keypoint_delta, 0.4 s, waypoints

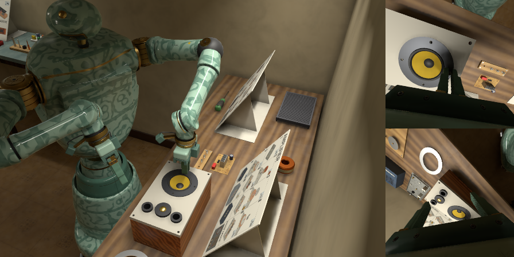R -222 724 695, 36 91 -22, -45 37 81, 96. L -21 818 809, 0 100 -1, 31 1 95, 8. Base. Camera 963, 0 62 78, 100 0 0

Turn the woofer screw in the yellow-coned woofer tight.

R500500500 L501501499511499483492499518 B500500500
